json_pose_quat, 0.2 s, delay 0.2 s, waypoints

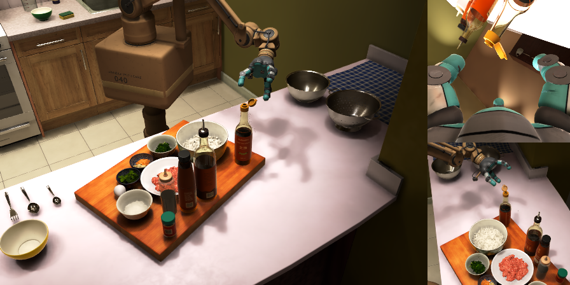R 326 670 357, 89 8 -44, -15 98 -12, 111, tips 0 -66 120, 57 33 120, -57 33 120. Camera 1573 996 1081, -73 -30 -61, -37 93 -2
{"arm": {"position": [0.326, 0.670, 0.357], "rotation": [0.527, -0.096, 0.844, -0.013], "gripper": 0.111, "thumb": [0.000, -0.066, 0.120], "index": [0.057, 0.033, 0.120], "middle": [-0.057, 0.033, 0.120]}}

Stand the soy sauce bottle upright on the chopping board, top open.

{"arm": {"position": [0.325, 0.667, 0.351], "rotation": [0.629, -0.011, 0.777, -0.034], "gripper": 0.112, "thumb": [0.000, -0.065, 0.120]}}
